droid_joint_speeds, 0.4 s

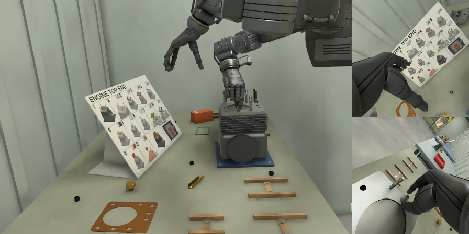R joints 74 4 -91 98 92 -56 -32, 320 174 931, 1 3 -100, -50 87 2, 11, tips 13 23 104, 13 56 105, 6 36 61, -9 34 54, -18 33 49. L joints 94 77 -83 132 67 -76 58, 452 270 1071, 0 0 -100, -100 0 0, 81, tips 13 10 103, 18 -89 104, 3 -90 105, -11 -90 102, -24 -88 86. Torso joints 737. Base. Camera 72 1124 1184, 43 -86 -27, -90 -43 -8

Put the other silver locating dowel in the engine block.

[0.06, -0.02, 0.04, 0.00, 0.07, -0.08, 0.04, 0.87, -0.003, 0.002, 0.000, 0.000, 0.000, 0.000, 0.000, 0.000, 0.000, 0.000, 0.000, 0.000, 0.000, 0.000, 0.000, 0.00, 0.00, 0.00, 0.00, 0.00, 0.00, 0.00, 0.00, 0.000, 0.000, 0.000, 0.000, 0.000, 0.000, 0.000, 0.000, 0.000, 0.000, 0.000, 0.000, 0.000, 0.000, 0.000, 0.000, 0.000, 0.000, 0.000]
